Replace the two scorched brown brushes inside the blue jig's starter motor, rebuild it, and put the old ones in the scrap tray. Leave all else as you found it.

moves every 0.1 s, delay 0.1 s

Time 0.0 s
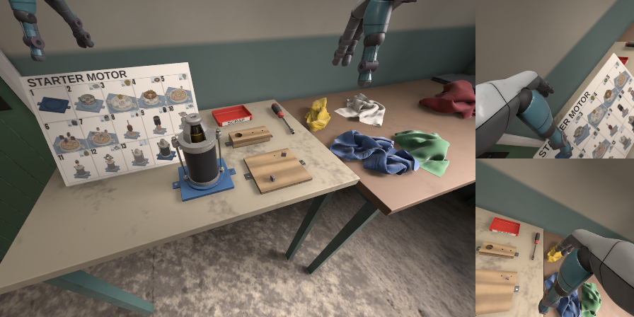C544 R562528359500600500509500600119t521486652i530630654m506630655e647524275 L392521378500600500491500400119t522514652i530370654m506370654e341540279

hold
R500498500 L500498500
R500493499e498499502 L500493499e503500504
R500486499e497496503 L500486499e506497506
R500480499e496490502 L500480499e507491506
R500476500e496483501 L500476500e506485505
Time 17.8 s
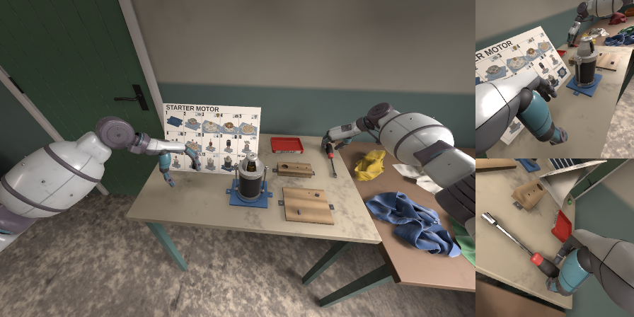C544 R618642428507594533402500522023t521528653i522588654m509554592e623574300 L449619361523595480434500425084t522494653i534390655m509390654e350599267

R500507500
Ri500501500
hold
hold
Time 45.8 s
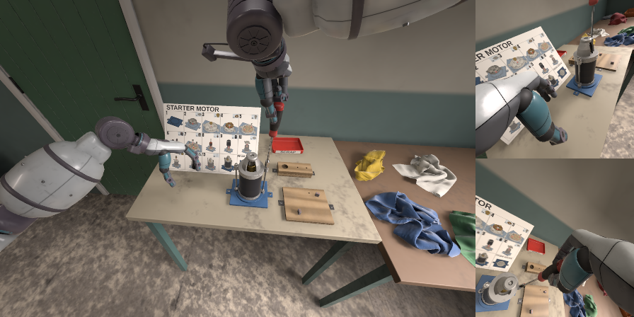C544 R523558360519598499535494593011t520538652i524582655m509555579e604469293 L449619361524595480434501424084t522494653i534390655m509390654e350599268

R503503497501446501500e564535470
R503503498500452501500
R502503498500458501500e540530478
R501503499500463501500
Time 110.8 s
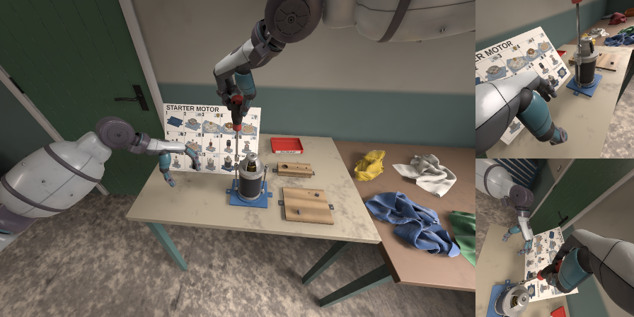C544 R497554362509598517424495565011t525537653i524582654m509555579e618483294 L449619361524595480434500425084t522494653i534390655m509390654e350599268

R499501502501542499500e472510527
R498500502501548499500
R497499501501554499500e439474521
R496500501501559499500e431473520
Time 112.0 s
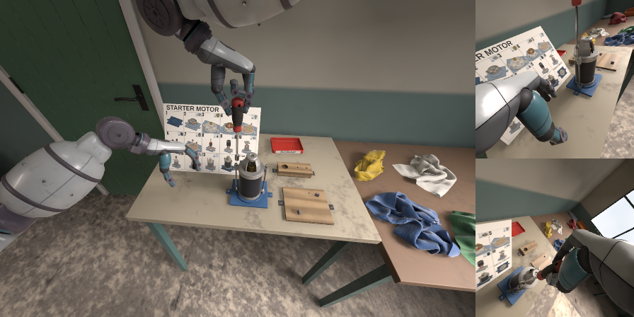C544 R497556363504598482600496503011t525537653i524582654m509555579e559477314 L449619361523595480434500425084t522494653i534390655m509390654e351599268

R501500501499540499500
R501501500499535499500e491501501
R500500500500526500500e488490494
R499499500500513500500
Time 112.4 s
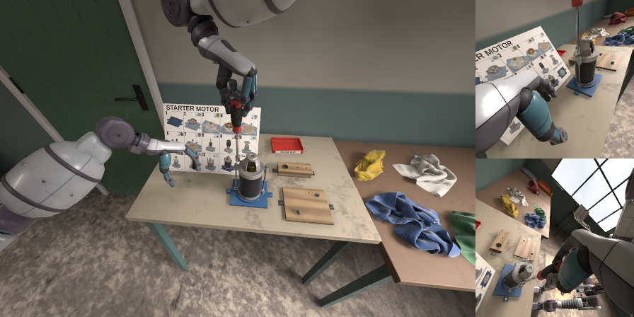C544 R496557363495598481586495449011t525537653i524582654m509555579e553476314 L449619361523595480434500425084t522494653i534390655m509390654e350599267

hold
hold
hold
hold
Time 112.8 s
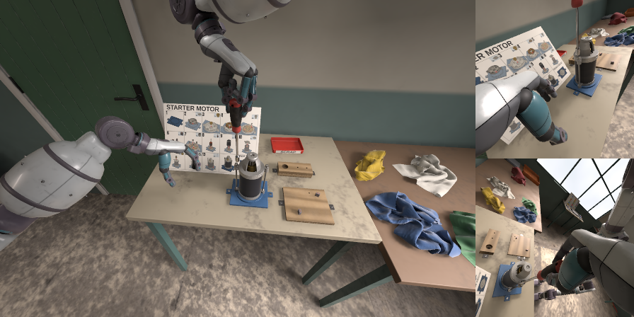C544 R496556363493598481583495444011t525537653i524582654m509555579e553475314 L449619361524595480434500425084t522494653i533390655m509390654e350599268

hold
hold
R500502499501501502500e502495497
R501505498503501503500e504493496
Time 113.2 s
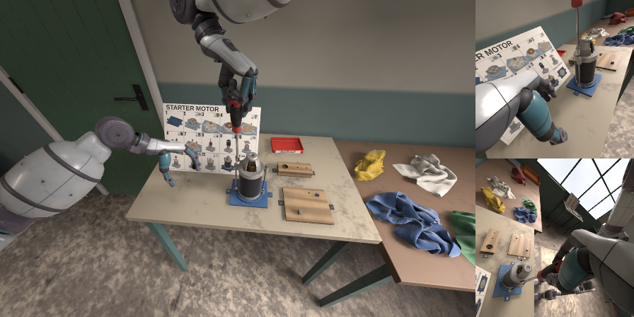C544 R496556363493598481583495444011t525537653i524582654m509555579e553475314 L449619361524595480434500425084t522494653i533390655m509390654e350599267

R501507498e503496498
R501509499501496501500e501500500
R500506501500475500500e498497498
R500506501500453500500e500492495
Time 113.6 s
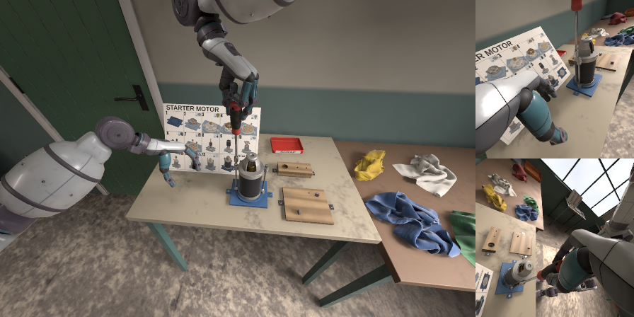C544 R496558363491598484585499447011t524537652i524582654m509555579e554473312 L449619361524595480434500425084t522494653i534390655m509390654e350599268

R499505500500440499500e507487491
R499505500500437499500e517485488
R500504499500437500500e528486487
R501504499500437500500e545499493
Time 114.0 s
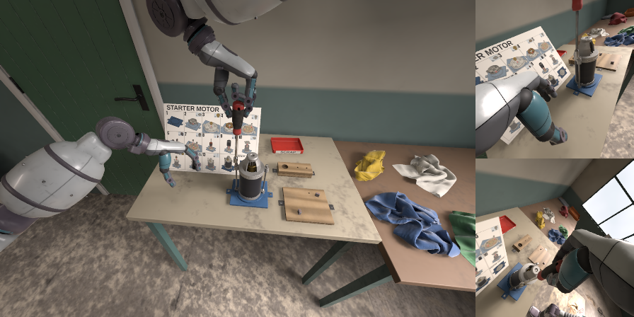C544 R497558363504598482599499515011t523537652i524582654m509555579e557469309 L449619361524595480434500425084t522494653i533390655m509390654e351599268

R501504499500437500500e558507495
R501504500500437500500e563510492
R501503500500437501500e567510486
R501503499500438501500
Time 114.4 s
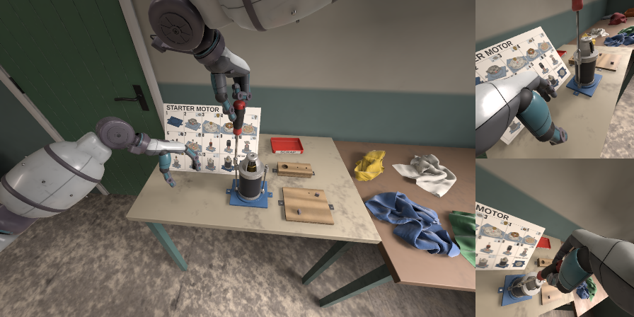C544 R497558363517598491551499586011t523537652i524582655m509555579e577469306 L449619361524595480434501424084t522494653i533390655m509390654e350599268

R501503498500440501500e570525485
R501503499500443501500
R501503499500449501500e556531487
R502503499500455501500
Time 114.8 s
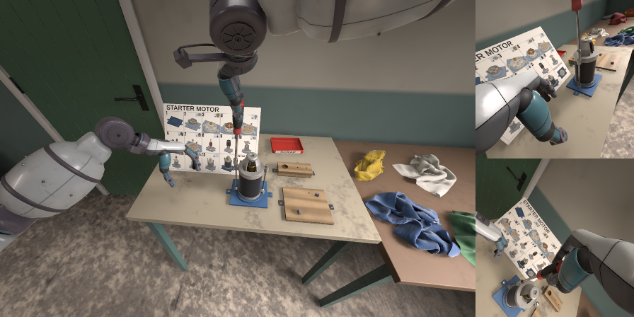C544 R497558363517598509462498592011t524537652i524582654m509555579e608480299 L449619361524595480434501424084t522494653i533390655m509390654e350599268

R501503499499459501500
R501503499499461501500e527531497
R501503500499463500500
R501503500499464500500
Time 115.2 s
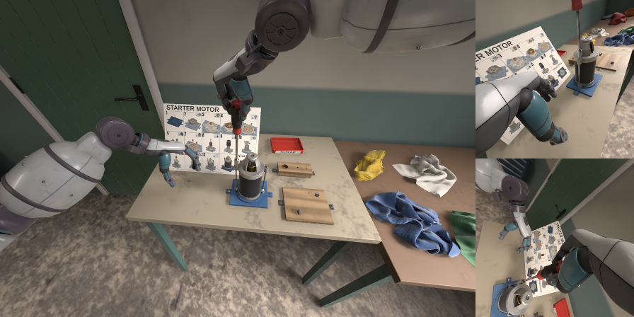C544 R497557362509598517418498557011t524537652i524582654m509555579e620491297 L449619361524595480434500424084t522494653i533390655m509390654e350599268

R501503500498464500500
R501503500498463500500
R501503500499462500500e500540516
R501503499499461500500t503541482
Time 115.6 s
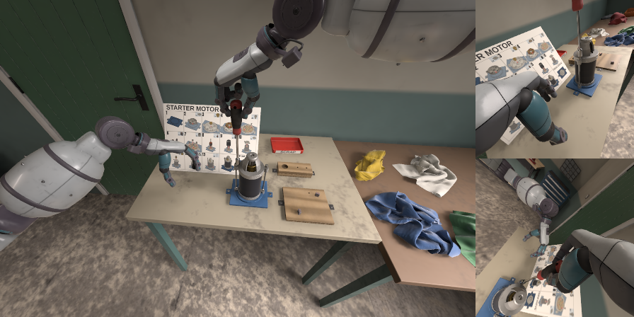C544 R497557362500598519401498510011t524537652i524582654m509555579e623507301 L449619361523595480434500425084t522494653i534390655m509390654e350598268

R501502499499458499500e483533523
R501502499498454499500
R500502499499456500500e471525526
R499501500499472500500
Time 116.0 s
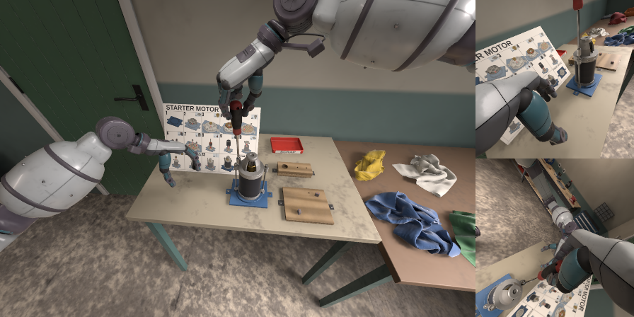C544 R497557361489598516412498453011t523537652i524582654m509555579e615520310 L449619361523595480434500425084t522494653i534390655m509390654e350599268

R499499500
R500492499
R501487499499506499500
R500488501500524499500e515481486
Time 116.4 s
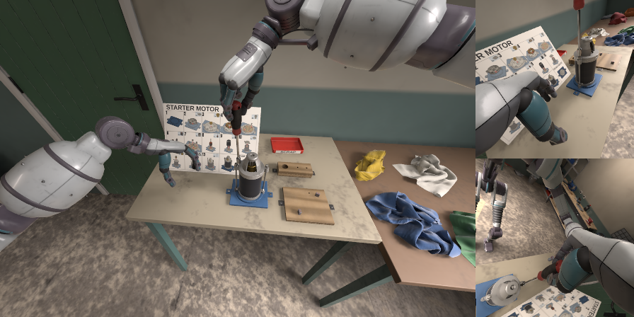C544 R497556361487598514421498439011t523537652i525582655m509555579e613520312 L449619361524595480434500425084t522494653i534390655m509390654e350599267

R499495502500542499500e527473475
R500497501501547500500e526466472 Le499499499
R500499500501543501500
R499500501501540501500e511461477
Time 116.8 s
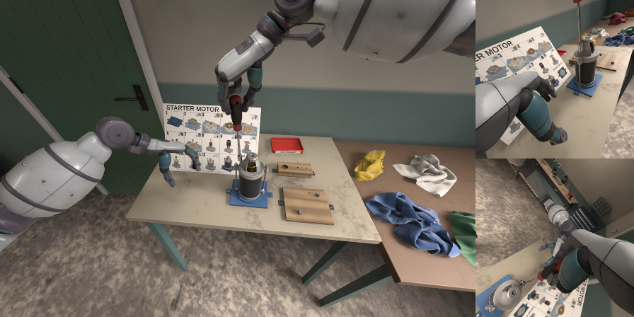C544 R497554362496598517402499481011t523537652i525582655m509555579e620511305 L449619361524595480434500425084t522494653i533390655m509390654e350599267

R499500502501538501500
R499499501502537501500
R499500501502536501500e490457485
R500499501501536500500
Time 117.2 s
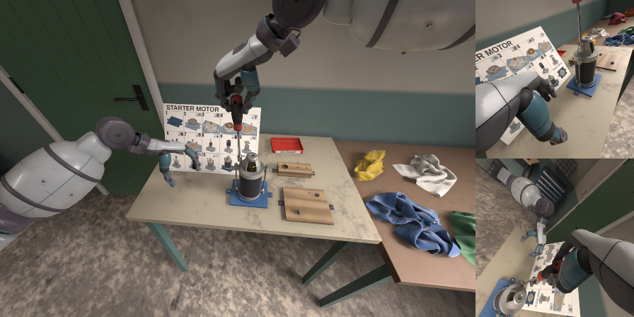C544 R497554362505598517406499535011t523537652i525582655m509555579e622495297 L449619361524595480434500425084t522494653i533390655m509390654e350598267

R500500501501537500500e481474499
R499500501501538500500e480490509
R499501502501540500500
R500500503501545499500
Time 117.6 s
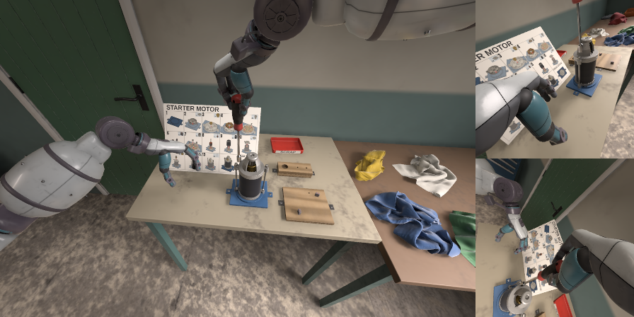C544 R497554363513599511441498581011t523537652i525582655m509555579e612483297 L449619361524595480434500425084t522494653i533390655m509390654e350598268

R499500502501550499500e448469512
R498500501501556498500
R498500501501560498500e430473516
R499500501501562498500e429480516
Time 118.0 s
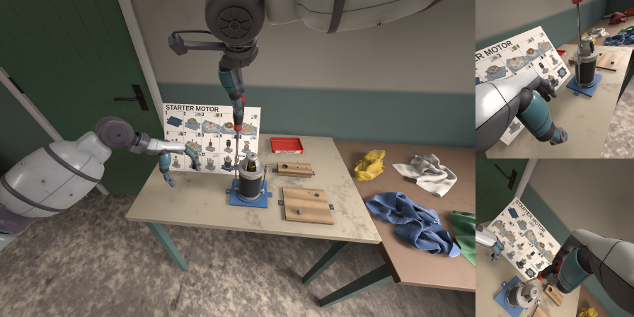C544 R498555363516599501499499600011t523537652i525582655m509555579e597474301 L449619361523595480434500425084t522494653i533390655m509390654e350598268

R500500502501563498500e432488515
R501502501500563498500
R500501500500563498500e448507516
R500501500499562498500t506541482e456511515
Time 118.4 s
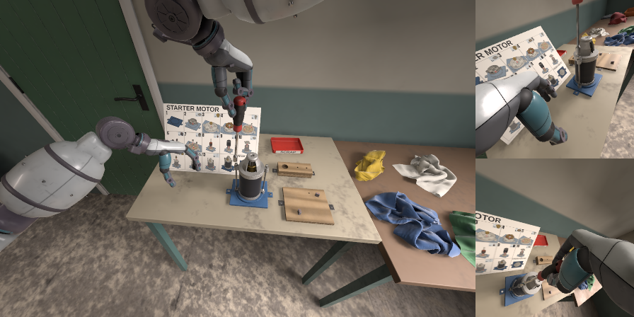C544 R498555363510599486583500556011t523537652i525582655m509555579e568471309 L449619361523595480434500425084t522494653i533390655m509390654e350598268

R499501500499562499500
R499501500499554499500e478513511
R500501500499542499500
R500500500499533499500
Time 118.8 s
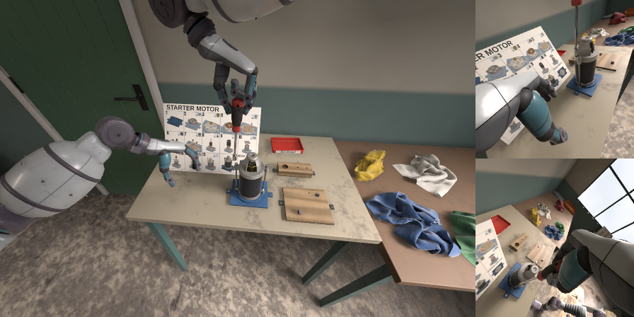C544 R497556362497598482598499480011t523537652i525582655m509555579e558475313 L449619361523595480434500425084t522494653i534390655m509390654e350598267

R500500499499529499500e495502501
R499500499499524500500e487488493
R499500500500514500500e487485491
R499499500
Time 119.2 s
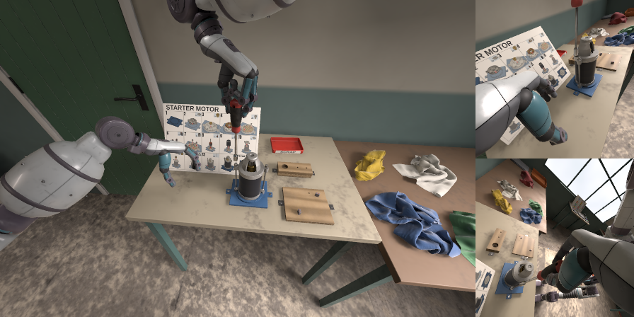C544 R496556362492598484585498447011t523537652i525582655m509555579e555475313 L449619361523595480434500425084t522494653i533390655m509390654e350598267

hold
hold
hold
hold
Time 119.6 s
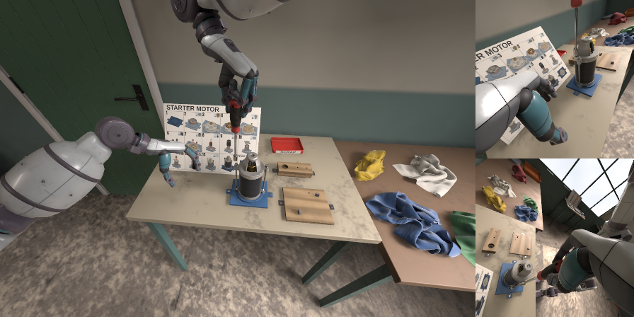C544 R496556363491598484582498443011t523537652i525582655m509555579e554473312 L449619361524595480434500425084t522494653i533390655m509390654e350598267

hold
R500502500498500500500
R501505500496500500500
R501509501496500500500
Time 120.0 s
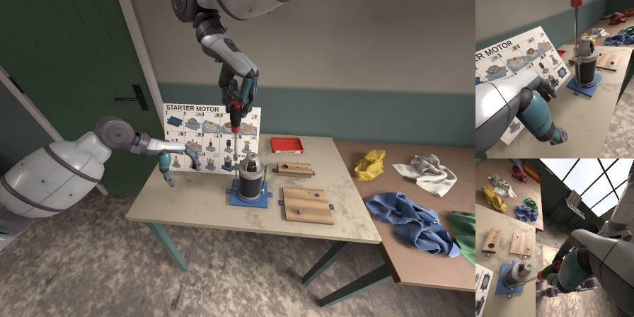C544 R496557363491598483582497443011t523537652i525582655m509555579e554474313 L449619361524595480434500425084t522494653i534390655m509390654e350598268

R500509501498496500500
R500506500500475500500e495496498
R500505499500453499500e497489493
R499504499501440499500e505484489
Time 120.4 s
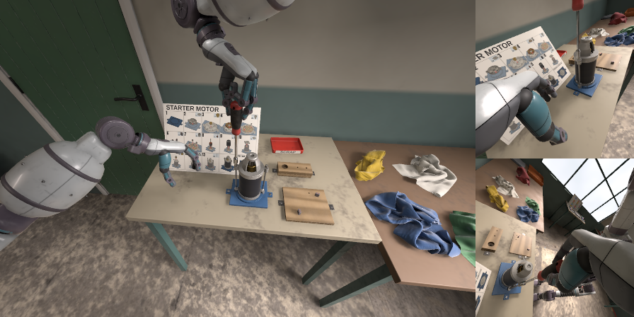C544 R497558363495598479593497463011t523537652i524582654m509555579e552473312 L449619361523595480434500425084t522494653i534390655m509390654e350598267

R499504500501437499500e516482487
R501504500501437500500e527482485
R502503499500437500500e537484484
R502503499501437500500
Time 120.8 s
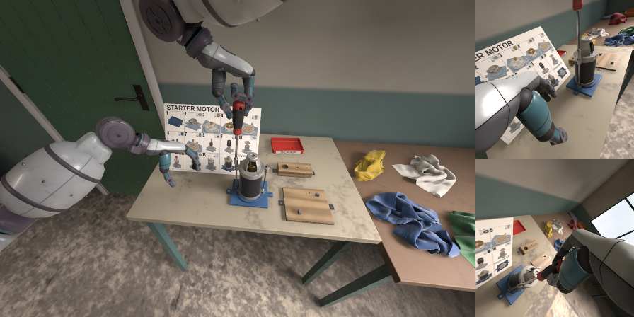C544 R497558363511598482593496537011t523537652i525582655m509555579e559468308 L449619361524595480434501425084t522494653i533390655m509390654e351599268

R501503499501437500500e558496484
R501503499501437500500e566503483
R500502499501437500500
R501502498501440501500e575522484
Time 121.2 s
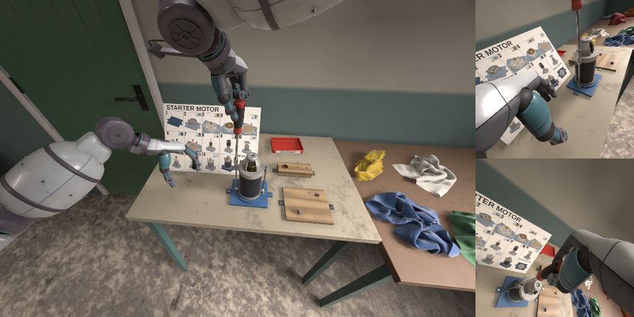C544 R497558363521598499521496598011t523537652i525582655m509555579e587467300 L449619361524595480434501424084t522494653i533390655m509390654e350598268

R502502498500443501500
R502502498500449501500e560531487
R501502499500456502500
R500502499499461502500e538528492
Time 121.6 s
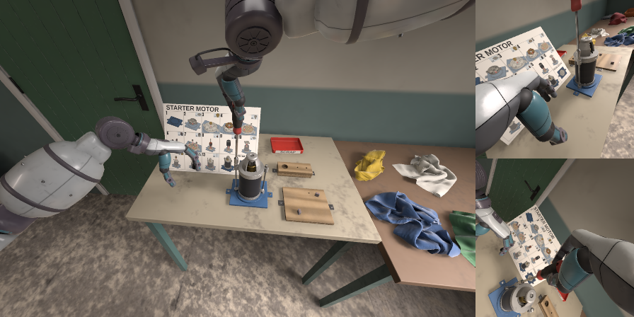C544 R497558363515598514448496585011t524537652i525582655m509555579e611478295 L449619361524595480434500424084t522494653i533390655m509390654e350598267

R500502499499463501500
R501502499499465501500
R501501499499466501500
R501500499499467500500
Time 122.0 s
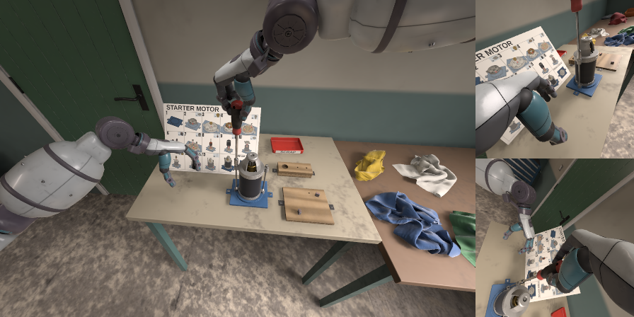C544 R497558362506598519413495549011t524537652i525582654m509555579e621490295 L449619361524595480434500424084t522494653i533390655m509390654e350598267

R500500499499466500500e509540513
R500500499499465500500
R501500499499464500500
R501501499498463500500e491538521
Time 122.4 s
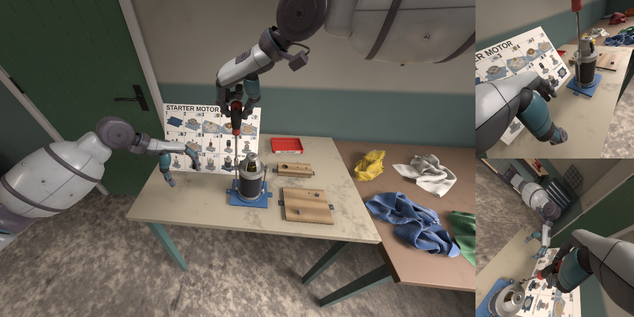C544 R497558362498598520401495510011t525537653i524582654m509555579e624503299 L449619361524595480434500425084t522494653i534390655m509390654e350598268

R500500498498458500500
R500500498498453499500e471530529
R499499499499460499500
R499499500499478499500
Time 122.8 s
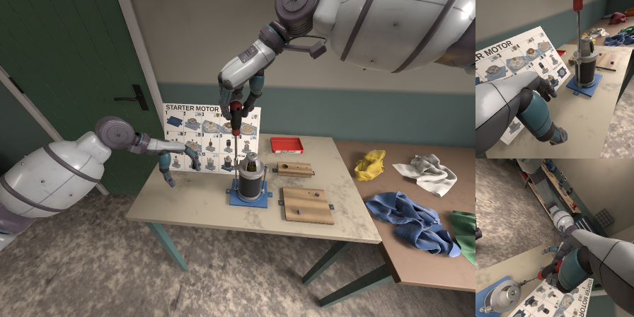C544 R497557361487598515411495455011t525537653i524582654m509555579e618518308 L449619361523595480434500425084t522494653i534390655m509390654e350598268

R499496499
R501488498e497490500
R501485499500511499500e506485493
R499490501500531499500e522478480
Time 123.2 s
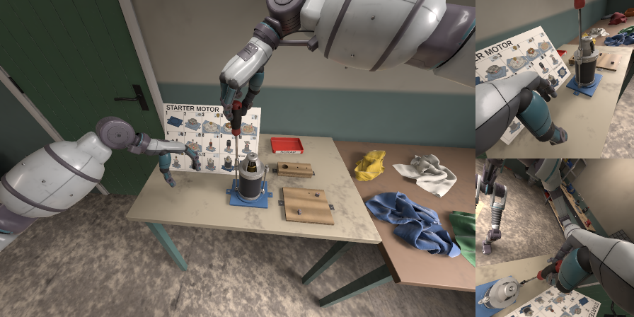C544 R497556361485598512421495439011t525537653i524582654m509555579e613519312 L449619361524595480434500425084t522494653i533390655m509390654e350598267

R499496502500545500500e529472473
R500499500501546501500e526466470
R500498500502541501500
R499500500501538501500e508458476
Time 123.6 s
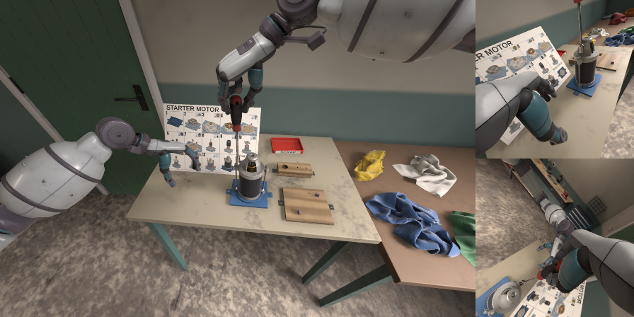C544 R497553362494598517401496485011t525537653i524582654m509555579e621508303 L449619361524595480434501424084t522494653i534390655m509390654e350598267

R498498502501537501500
R499499502501535501500
R500500501501534500500e486454484
R500499500501534500500
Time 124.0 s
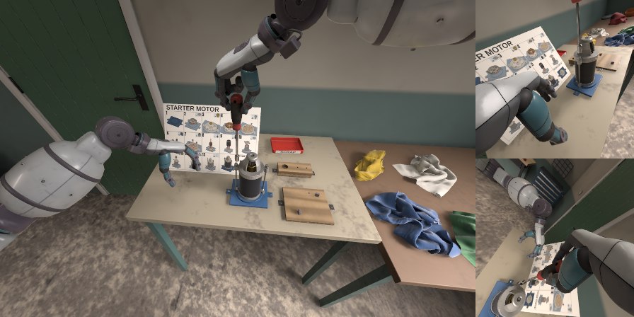C544 R497554363504598518409496542011t525537653i524582654m509555579e620486293 L449619361524595480434500425084t522494653i533390655m509390654e350599267

R499499500502535500500e483478499
R498500501502536500500e487504514
R499502502501537500500e484513522
R500501503501542500500
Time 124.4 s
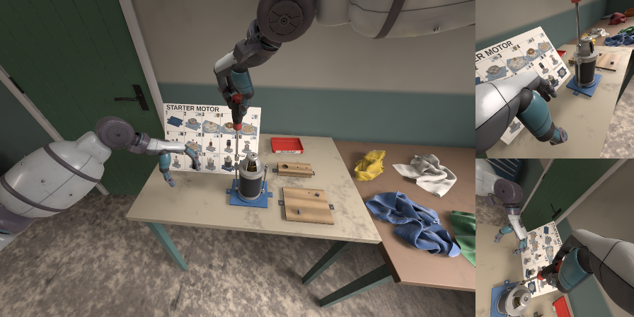C544 R497554363511598515435496576011t525537653i524582654m509555579e615482295 L449619361524595480434500425084t522494653i534390655m509390654e350598268

R499501502501549499500
R497499501501555499500e438469516
R497500500501559498500
R498500501501561498500e427479517
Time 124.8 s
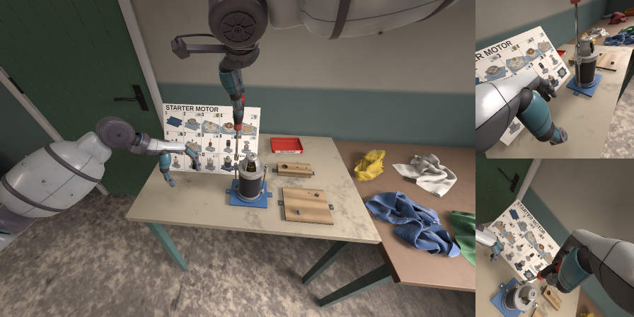C544 R498555363517599504495497600011t525537653i524582654m509555579e599477302 L449619361523595480434500425084t522494653i534390655m509390654e350598268

R500501501501563498500
R501501501500563498500e434491513
R500502500500563498500e440496511
R499500500500563498500
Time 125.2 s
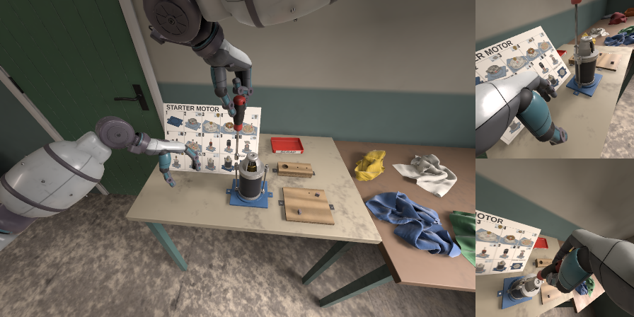C544 R498555363513598488580497560011t525537653i524582654m509555579e567471309 L449619361523595480434500425084t522494653i533390655m509390654e350598267

R498501499500562498500e463514514
R500501500499556499500
R500501501499544499500t503541482
R500501500499534499500e494509505
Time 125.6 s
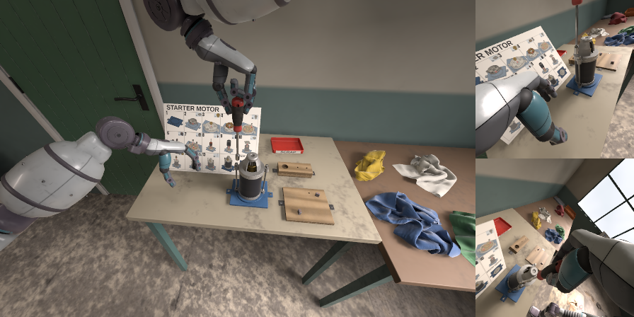C544 R497555362500598482598496483011t525537653i524582654m509555579e558477314 L449619361524595480434500425084t522494653i533390655m509390654e350598267

R500501499499530499500e495504502
R499501499500527500500e488490494
R499500500500516500500e487486492
R499498500500506500500
